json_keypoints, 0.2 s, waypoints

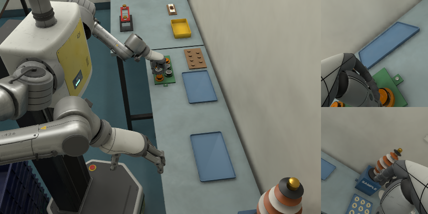R 419 -376 1241, 5 1 -100, 98 18 5, 104, tips 9 -10 133, 25 112 135, 7 113 135, -11 113 131. L 324 475 846, 5 1 -100, -97 -24 -5, 0, tips 19 -44 122, 20 -57 124, 7 -48 72, -11 -45 64. Base. Camera 577 -823 1920, -14 69 -71, 99 16 -3
{"right": {"points": [412.4, -377.1, 1361.3, 357.9, -387.6, 1238.3, 479.4, -365.2, 1244.7], "thumb": [8.8, -10.0, 133.1], "index": [24.9, 112.3, 134.9], "middle": [6.5, 112.7, 135.3], "ring": [-11.4, 113.1, 131.3]}, "left": {"points": [318.1, 473.2, 965.5, 314.6, 472.5, 845.1, 334.0, 477.3, 846.2], "thumb": [18.5, -43.9, 122.3], "index": [20.4, -56.5, 124.0], "middle": [6.9, -47.5, 72.4], "ring": [-10.7, -45.1, 64.1]}, "base": [0.0, 0.0, 0.000]}

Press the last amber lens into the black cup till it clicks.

{"right": {"points": [412.6, -377.3, 1361.0, 358.0, -387.7, 1237.9, 479.5, -365.3, 1244.3]}, "left": {"points": [311.0, 477.7, 963.4, 307.5, 476.9, 843.0, 326.9, 481.8, 844.1], "thumb": [19.6, -46.8, 121.4], "index": [20.2, -53.3, 122.2], "middle": [6.9, -47.6, 72.9], "ring": [-10.8, -44.8, 64.7]}}
